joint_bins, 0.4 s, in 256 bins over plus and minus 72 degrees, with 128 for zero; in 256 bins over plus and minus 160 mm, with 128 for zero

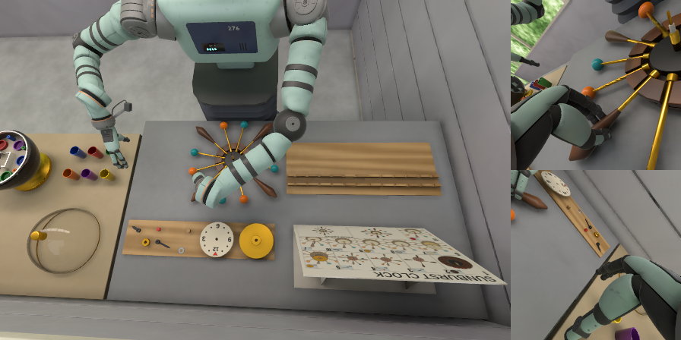R joints -10 61 13 135 72 -81 49, 380 -363 840, 0 -1 -100, 99 11 0, 81, tips 13 -10 103, 18 89 104, 3 90 105. L joints 77 10 -67 52 -103 88 70, 468 -91 761, 0 0 -100, 66 75 0, 13, tips 13 -26 104, 20 -51 105, 6 -53 106. Torso joints 198. Base. Camera 731 146 1619, -35 -7 -93, -4 100 -6

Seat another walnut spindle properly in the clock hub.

128 128 128 128 128 128 128 255 128 128 128 128 128 128 128 128 128 129 126 127 125 129 130 124 0 127 130 129 128 127 129 128 127 128 128 128 128 128
